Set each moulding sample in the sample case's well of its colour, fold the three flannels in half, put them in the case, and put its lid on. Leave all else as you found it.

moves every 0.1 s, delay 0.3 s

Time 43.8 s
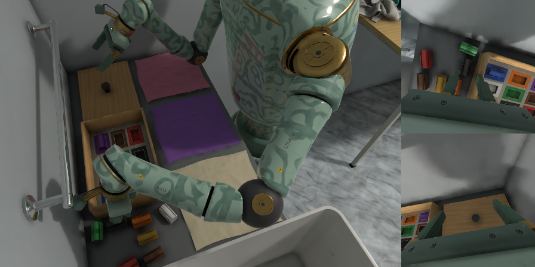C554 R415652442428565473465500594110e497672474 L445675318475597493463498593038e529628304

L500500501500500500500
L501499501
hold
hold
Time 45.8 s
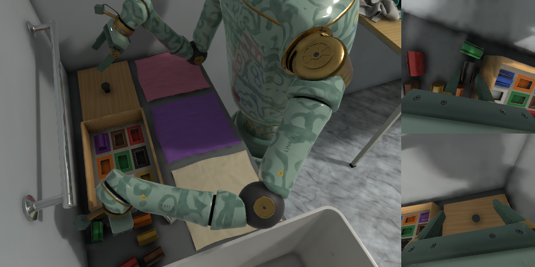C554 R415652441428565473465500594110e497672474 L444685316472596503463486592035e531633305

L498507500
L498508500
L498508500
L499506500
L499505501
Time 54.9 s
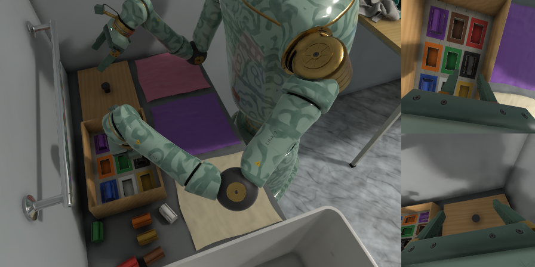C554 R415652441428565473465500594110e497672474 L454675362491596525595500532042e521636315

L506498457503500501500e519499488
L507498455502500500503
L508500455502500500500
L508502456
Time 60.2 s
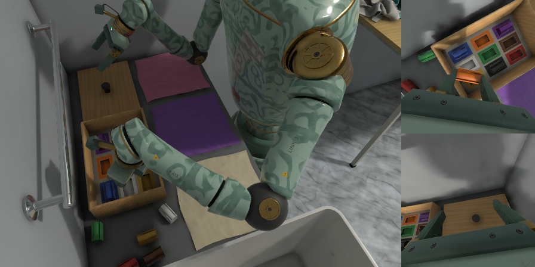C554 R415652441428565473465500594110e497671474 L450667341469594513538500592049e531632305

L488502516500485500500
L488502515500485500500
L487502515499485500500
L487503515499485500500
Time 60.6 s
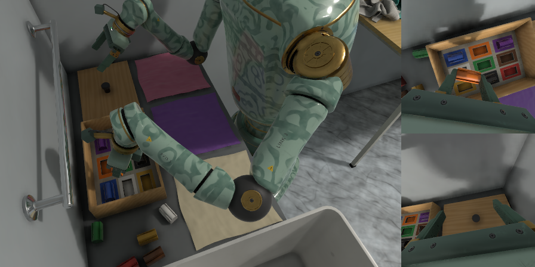C554 R415652441428565473465500594110e497671474 L444667350466594505513500599049e522632311

L486505515500485500500
L482512515500483500500
L479520513500483500500
L481522509500488501500
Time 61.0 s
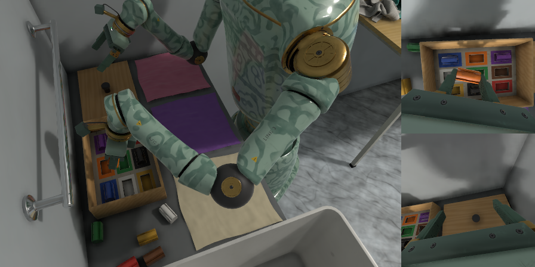C554 R415652441428565473465500594110e497671474 L439669355466594497493500600049e516632317

L486520504500494501500
L491517501500497501500
L494515500
L496513499
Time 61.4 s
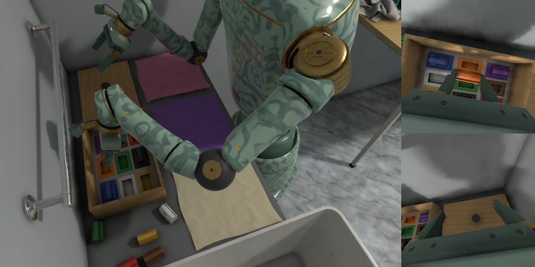C554 R415652441428565473465500594110e497672474 L431676361468594490471500596049e509634327

L497510499500501501500
L499506500
hold
hold
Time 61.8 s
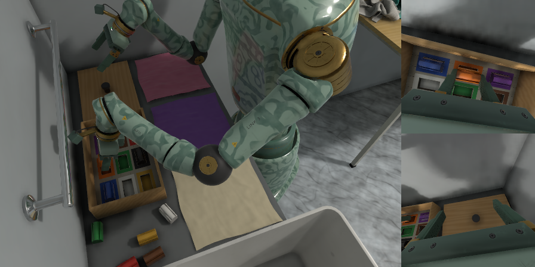C554 R415652441428565473465500594110e497671474 L427683361467594489468500595049e508636331

hold
hold
L500501500
L500503500
L501503500
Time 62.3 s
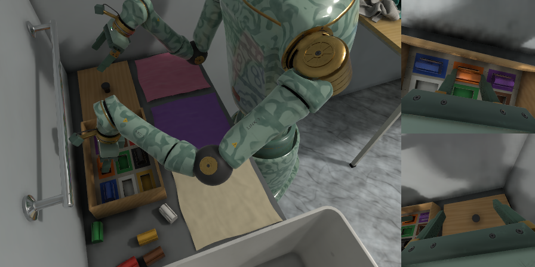C554 R415652441428565473465500594110e497671474 L427685361467594489469500595049e508637331

L501503500
L500504500
L500505501
L501505500
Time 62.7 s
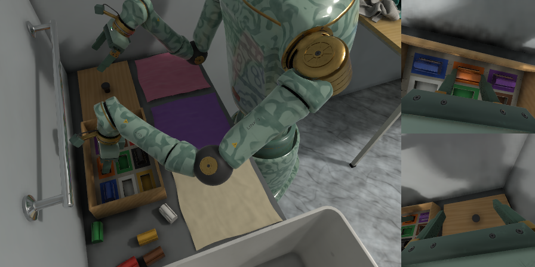C554 R415652441428565473465500594110e497672474 L427686361467594489469500595049e508638331

L501505500
hold
hold
hold
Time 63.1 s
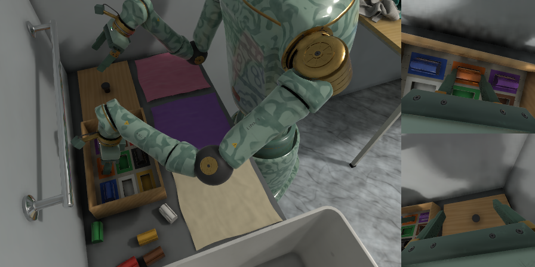C554 R415652441428565473465500594110e497672474 L427689361467594489469500595049e509638331

L500500500500500500510
hold
hold
hold
L502496500
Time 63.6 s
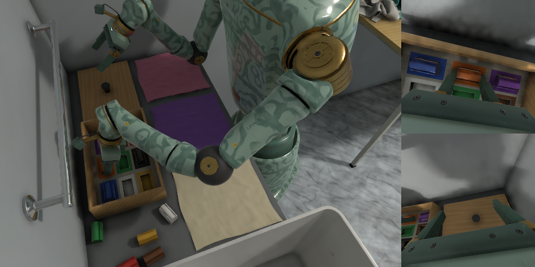C554 R415652441428565473465500594110e497671474 L427689361467594489469500595049e509639332

L504489501
L506484502
L506483502
L504487501
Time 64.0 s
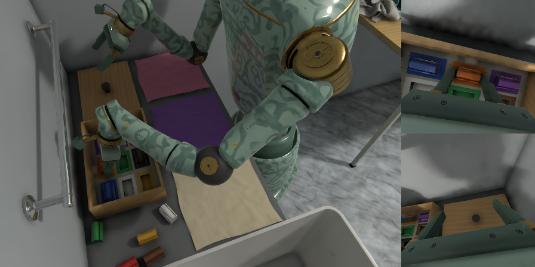C554 R415652441428565473465500594110e497672474 L427689361467594489469500595059e509639331

L502493500
L501498500
hold
hold
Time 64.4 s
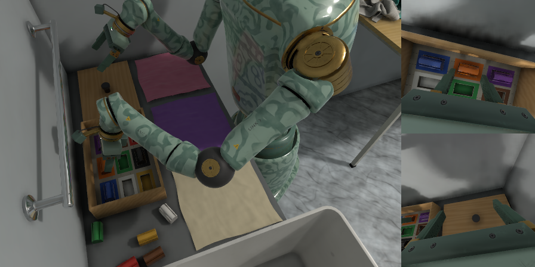C554 R415652441428565473465500594110e497671474 L429683361466594489469500595059e509637329

L510481494501500501500
L520464486501501502500
L522466479501501503500
L518477474502501502500
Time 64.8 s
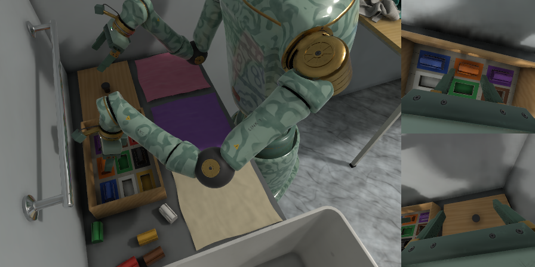C554 R415652441428565473465500594110e497672474 L430681361467594490469500595059e509637329

L515486468503501502500
L514491463503501502500
L515494458503502502500
L515495456503503502500
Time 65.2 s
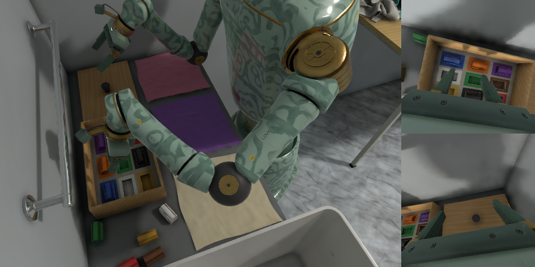C554 R415652441428565473465500594110e498671474 L438669351463592493471496596059e516634317

L515497456503502502500
L514499455503502502500
L511503453503502502500
L507506453503501503500
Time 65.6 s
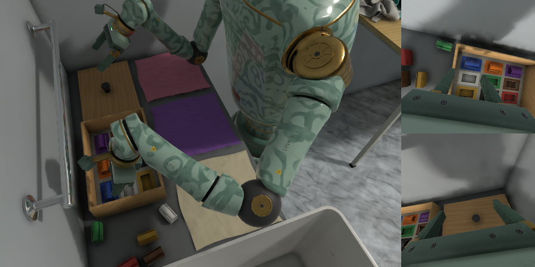C554 R415652441428565473465500594110e498672474 L444666333459591498474491596059e529632306

L500511461502501502500
L492516472501501501500
L483522486
L477527496
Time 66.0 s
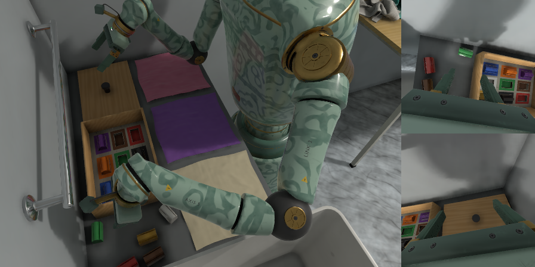C554 R415652441428565473465500594110e497672474 L448668313456590503477485596059e542630299

L477525502
L479520505
L482515506
L484511506
